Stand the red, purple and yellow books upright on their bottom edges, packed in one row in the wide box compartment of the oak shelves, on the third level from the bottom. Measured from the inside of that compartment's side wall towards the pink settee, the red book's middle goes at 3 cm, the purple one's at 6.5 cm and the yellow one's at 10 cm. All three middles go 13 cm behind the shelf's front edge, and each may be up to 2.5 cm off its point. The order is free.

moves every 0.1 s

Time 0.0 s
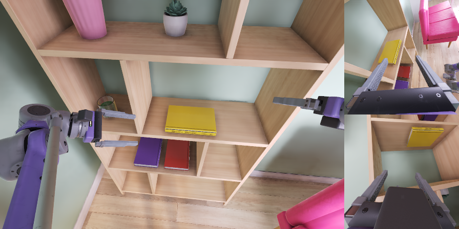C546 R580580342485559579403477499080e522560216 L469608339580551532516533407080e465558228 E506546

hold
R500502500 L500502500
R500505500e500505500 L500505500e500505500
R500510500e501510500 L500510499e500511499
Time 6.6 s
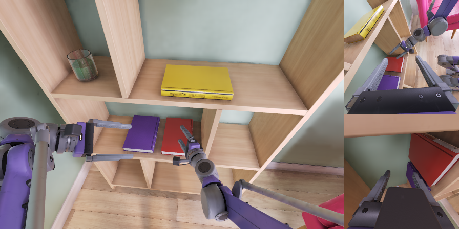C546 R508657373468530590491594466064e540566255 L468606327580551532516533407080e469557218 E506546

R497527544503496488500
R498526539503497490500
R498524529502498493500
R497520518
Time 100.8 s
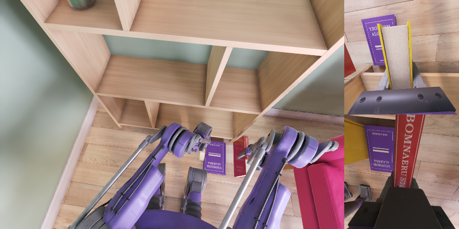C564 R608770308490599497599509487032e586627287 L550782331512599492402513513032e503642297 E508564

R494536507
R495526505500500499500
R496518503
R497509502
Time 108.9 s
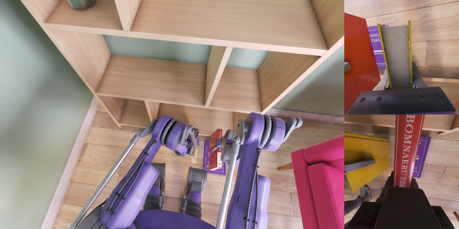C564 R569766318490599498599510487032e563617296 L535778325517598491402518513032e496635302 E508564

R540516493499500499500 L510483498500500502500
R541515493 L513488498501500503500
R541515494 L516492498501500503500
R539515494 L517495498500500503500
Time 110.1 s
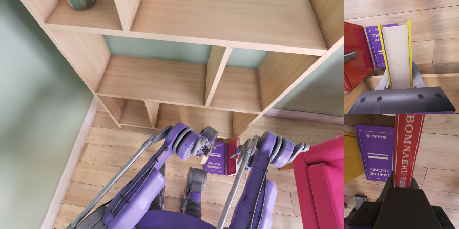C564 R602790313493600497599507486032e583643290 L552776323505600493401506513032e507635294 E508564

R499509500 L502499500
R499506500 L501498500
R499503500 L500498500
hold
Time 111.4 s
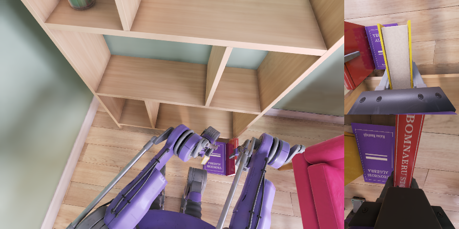C564 R602793313493600497599506486032e583647290 L554777323504600492401505513032e508637294 E508564

L502510499
L501510499
L501510499
L501510499
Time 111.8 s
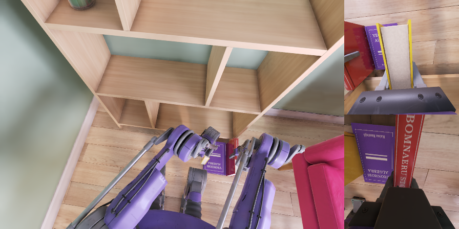C564 R602793313493600497599506486032e583647290 L554778323504600493401505513032e508638294 E508564

L502510499
L502510499
L502510498
hold
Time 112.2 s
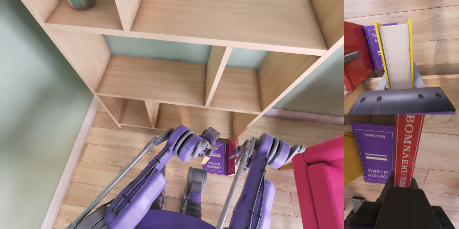C564 R602793313493600497599506486032e583647290 L554779323503600493401504513032e509639293 E508564

L501509499
L501510499
hold
hold
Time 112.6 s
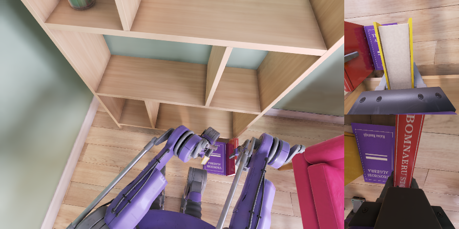C564 R602793313493600497599506486032e583647290 L554779323504600493401505513032e508639294 E508564

L501510498
R499498500 L501511498
R498498501 L500512498
R496498501 L500513499
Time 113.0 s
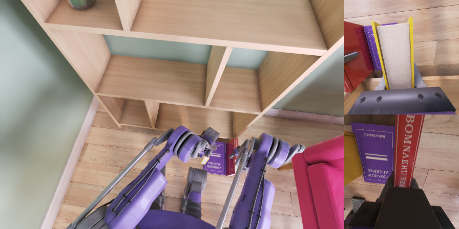C564 R602793313494600496599506487032e583647290 L554780323504600493401505513032e508640294 E508564

R495498501 L499514499
R493498501 L499511499
R492498501 L498511499
R491498502 L498511499
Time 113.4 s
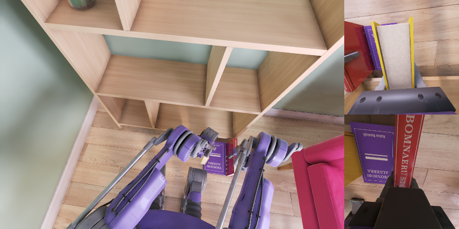C564 R601793313497600496599502486032e582646291 L553780323506600492401506513032e508640294 E508564

L498511499
hold
hold
L495512500
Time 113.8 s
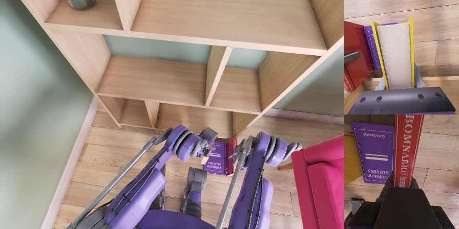C564 R601793313498600496599502486033e581646291 L553780323506600492401507513032e508640294 E508564

R493497501 L492513501
R493494501 L490513501500500500500
R494490501501501507500 L489513501500500500500
R494488501501501508500 L489513501500500499500
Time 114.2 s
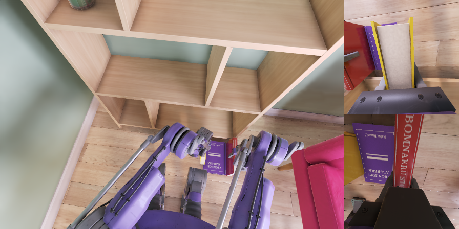C564 R601791313496600496599503486033e581644292 L550781323514599492402515513032e505639296 E508564

R493488501 L488513501500500499500
R492485502501500507500 L487514501499500497500
R491482502501500508500 L485515502499500495500
R490482502 L485515502499500494500
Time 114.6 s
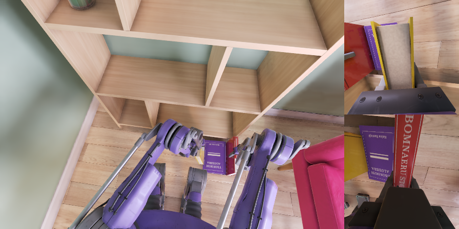C564 R599785313493600497599506486034e582639292 L545782324527596490405528513032e500639300 E508564

R489482502 L486514501499500494500
R488482502501501507500 L488513501499500495500
R488483502 L490512501499500496500
R488484502 L492510500499500497500
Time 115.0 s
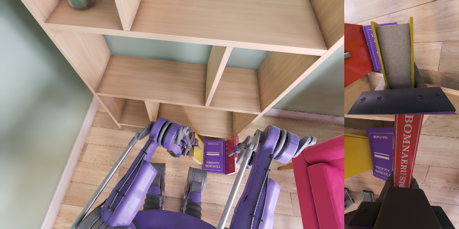C564 R597779313491600497599508486034e581632292 L540784325538592488409539512032e493643304 E508564

R487484502500500506500 L494509500499500498500
R486485502500500506500 L496507500500500499500
R486485502501500506500 L498506500
R485486503 L499505499500500501500
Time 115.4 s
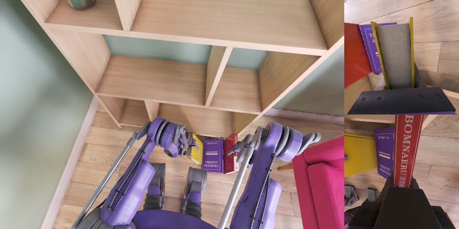C564 R593772314489599497598511486033e579626292 L537785325542590488410543512032e490645305 E508564

R485487503 L500504499
R484488503500500505500 L500504499
R483489503 L501503499
R482488503501501505500 L501503499500500501500
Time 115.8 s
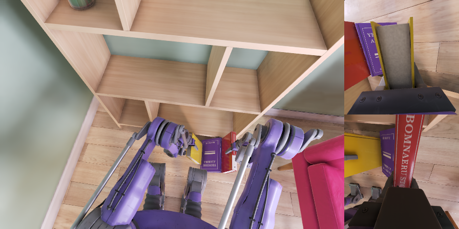C564 R588766315488599497598512486032e576620292 L536786325540591488410541512032e490645305 E508564

R481489503 L502502499500500502500
R481490503 L503501499500500502500
R480490504 L503501498500500502500
R479491504500500502500 L503500498501500503500
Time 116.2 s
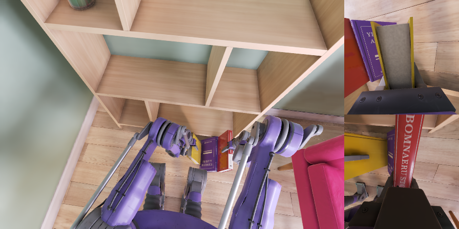C564 R580762316485599498598514486032e573616292 L536786325535593488408536512032e492644304 E508564

R479492504 L504499499501500503500
R479493504500500501500 L505499499500500504500
R479494504500500500500 L504498499500500504500
R478495504 L503498499501500503500
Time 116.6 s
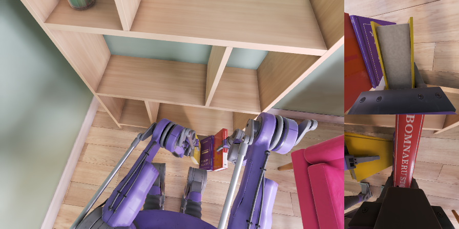C564 R572759317486599498598513486032e567612294 L538787325527596489405528513032e495643302 E508564

R478496504500500500500 L501499500501500503500
R478497504500500499500 L500499500501500504500
R479498503499500498500 L498498500500500504500
R484498503 L498496500500500502500
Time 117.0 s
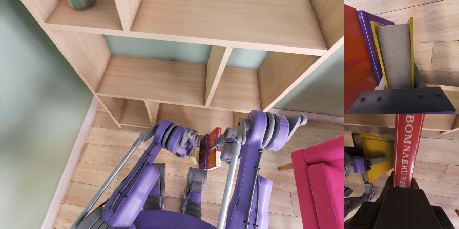C564 R563758318488599498598512485032e561611295 L538787325522597490403523513032e497643301 E508564

R490499502
R493500501500499499500 L499496500500500501500
R494499500
R497495500 L497496501
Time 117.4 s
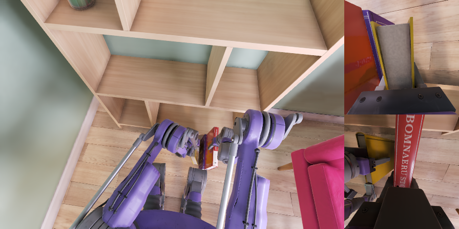C564 R560758319489599497598511486032e559610295 L537786324520597490403521513032e497643301 E508564

R499490500 L495496501501500500500
R500487500 L494496501
R500486500 L494497501
R500486500 L494498501
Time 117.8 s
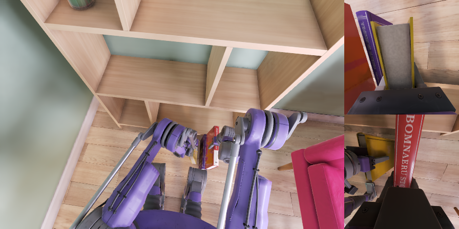C564 R560753319489599497598511486032e558606294 L534786325520598491403521513032e496642302 E508564

R500487500 L495497501
R500491500 L497497500
hold
hold
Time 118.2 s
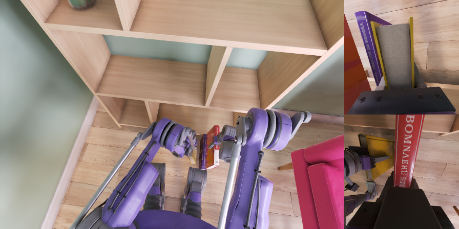C564 R560751319489599497598511486032e558604293 L533786325520598491403521513032e495641302 E508564

hold
hold
hold
R503490499 L494491501
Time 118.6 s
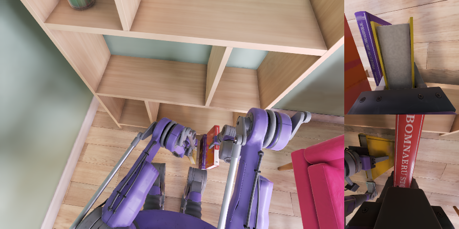C564 R560751319489599497598511486032e558604293 L533786325520598491403521513032e495642302 E508564

R507481498 L487483502
R510467496504500500500 L479473503500500501500
R511455493508500501500 L472466505500500502500
R508447490511499501500 L468461505501501504500
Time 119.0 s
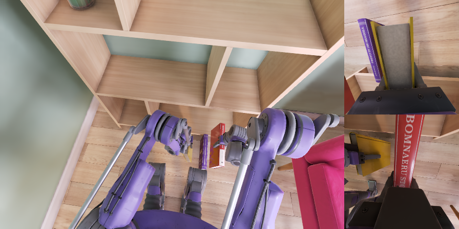C564 R563738317488599503598512487032e559591286 L525776326518598491403520513032e491631304 E508564

R506445488514499501500 L467460505501501507500
R504445488515500501500 L468460505501502508500
R503445488515500501500 L468459505501503508500
R503445489515499501500 L470458504501505507500
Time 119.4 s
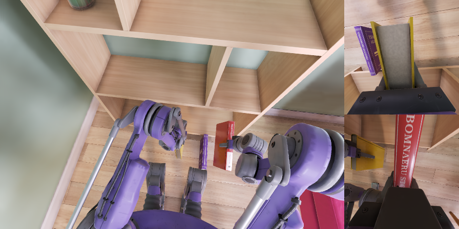C564 R566712311486595527598516492032e556570267 L509757329505599492402507517032e485613303 E508564

R503444490516499501500 L472457504501507506500
R503444491516500500500 L474457503502508504500
R502443493516501500500 L475456503501510503500
R502442496517501500500 L476455502501512502500
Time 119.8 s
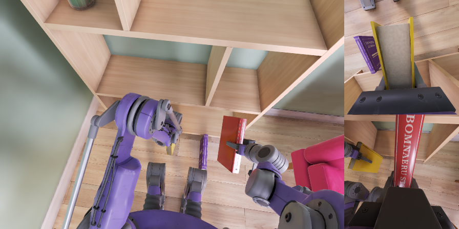C564 R567691309485588546598518496032e545555240 L499741330499600493404501529032e479596298 E508564

R502442498518500499500 L478454502501513501500
R502442500518500499500 L479454501500514500500
R502441502518501499500 L479454501500515500500
R501441503518502498500 L479454502500515500500
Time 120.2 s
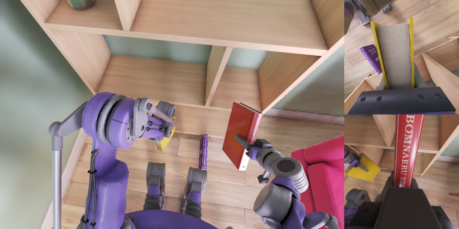C564 R568662309487571570599517501032e524553213 L488719331497600494414501551032e470579288 E508564

R500441503518502498500 L479454502500514500500
R500441504517501498500 L479454501501514500500
R501440506517501498500 L479454501501515500500
R502440507516502498500 L479454500500515500500
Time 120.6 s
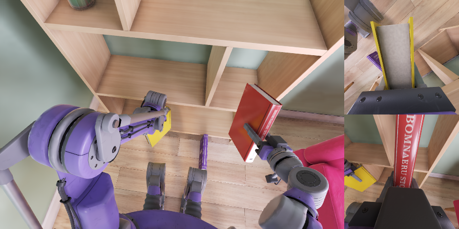C564 R568640310490554583599514502032e504562196 L480702331496600495426500567032e463565273 E508564

R502441508515502498500 L479455500500515500500
R502442509513502498500 L478455500500516500500
R504442511512502498500 L478455500500516501500
R505442513510502498500 L478455499500516501500
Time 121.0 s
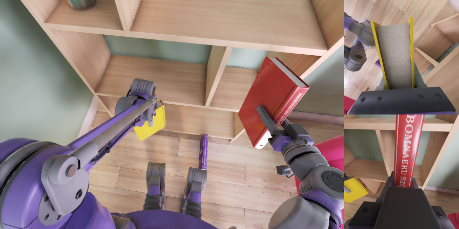C564 R570611315495536593600509501032e496569190 L470680331494600496447501585032e457557257 E508564

R506443513509502498500 L479455499501517500500
R506443512508503498500 L479456499501517500500
R506443510508503498500 L479457498500517500500
R505443509508504498500 L479458498500517500500
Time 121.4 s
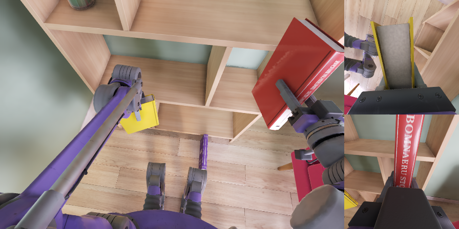C564 R572590320500528596600506498032e495569190 L462664331494600498467500595032e454553242 E508564

R505442508508505497500 L479458498500517500500
R506442507507505497500 L479458498500517501500
R510444509507505498500 L479458498500516501500
R516449516508504498500 L479458498500516500500
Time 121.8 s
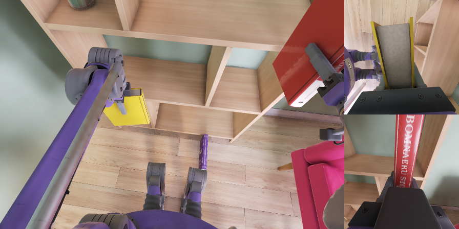C564 R576563325509518598599503490032e498567191 L451644330493600499496500600032e455552231 E508564

R522456524509503497500 L479458498500517500500
R527470534508503498500 L480461498500516500500
R530485540506502498500 L483465498500514500500
R530497543505501499500 L488474499500510500500
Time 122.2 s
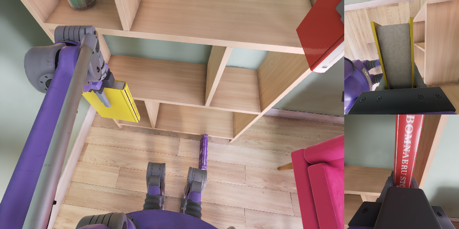C564 R588552341513508599599500487032e510559201 L443628329494600501518500598032e457552226 E508564

R528504543504501499500 L492483499500506501500
R524508537503501499500 L496491499
R520509528 L499496499500501500500
R517509515502500500500
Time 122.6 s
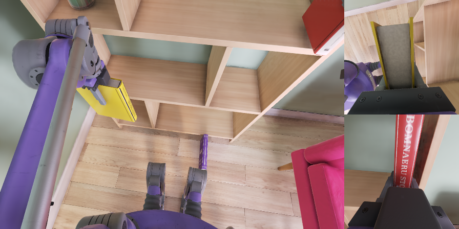C564 R597555355514505599599500486032e523553213 L442626329493600501522500598032e458552225 E508564

R513509505
R508506500
R505502499 L500497500
hold
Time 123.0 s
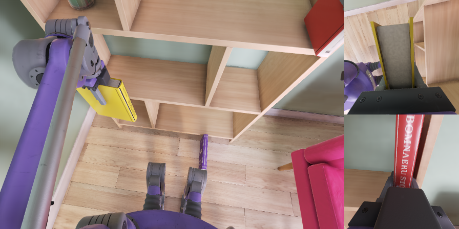C564 R602559356514504599599500486032e524553216 L442626329493600501522500597032e458552226 E508564

R500499499502500499500
hold
hold
R500498499
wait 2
R500498498
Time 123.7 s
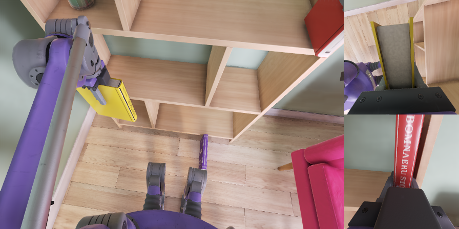C564 R602559356514504599599500486032e524553216 L442626329493600501522500597032e458552226 E508564

hold
hold
hold
R500499499
R501501499
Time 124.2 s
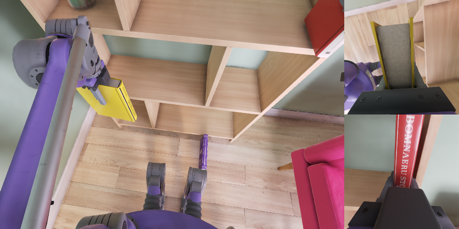C564 R602559356514504599599500486032e524553216 L442626329493600501522500598032e458552226 E508564

R502502498
R502503498
R501504499
R500504499
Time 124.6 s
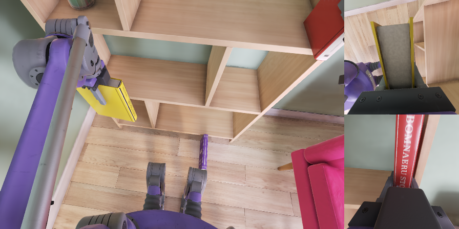C564 R603561355514503599599500486032e524553216 L442626329493600501522500598032e458552226 E508564

R500504499
R500498500
hold
hold
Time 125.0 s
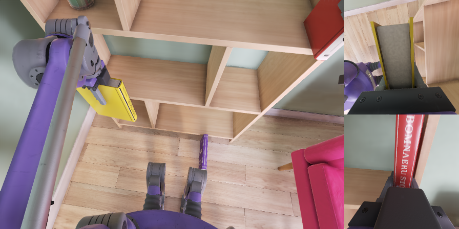C564 R603561355514503599599500486032e524553216 L442626329493600501522500598032e458552226 E508564

hold
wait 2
R500500499500500500510
R500500499500500500507
hold
